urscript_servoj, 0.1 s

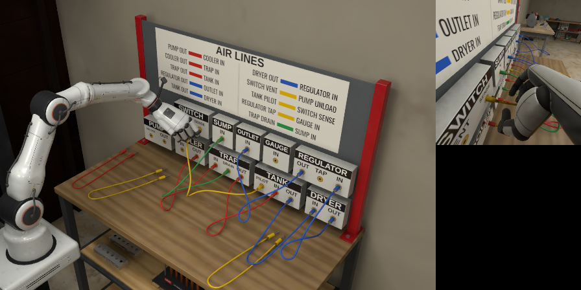R joints -2 25 83 -67 67 110, 789 -116 225, 50 -2 -87, -5 -100 -1, 21, tips 24 37 155, 24 97 157, 9 61 106, -14 57 94, -30 56 85. Torso joints 439. Base. Camera -499 -1284 1251, 67 53 -53, 62 -78 0
servoj([-0.0392, 0.4399, 1.4453, -1.1705, 1.1712, 1.9114])
rq_move(216)
set_thumb([0.024, 0.037, 0.155])
set_index([0.024, 0.097, 0.157])
set_middle([0.009, 0.061, 0.106])
set_ring([-0.014, 0.057, 0.094])
set_little([-0.030, 0.056, 0.085])
set_torso([0.439])
set_base([0.000, 0.000, 0.0000])

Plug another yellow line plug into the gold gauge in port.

servoj([-0.0852, 0.3312, 1.6077, -1.2082, 1.1864, 2.0473])
rq_move(213)
set_thumb([0.024, 0.036, 0.155])
set_index([0.024, 0.098, 0.156])
set_ring([-0.014, 0.057, 0.093])
set_little([-0.030, 0.055, 0.085])
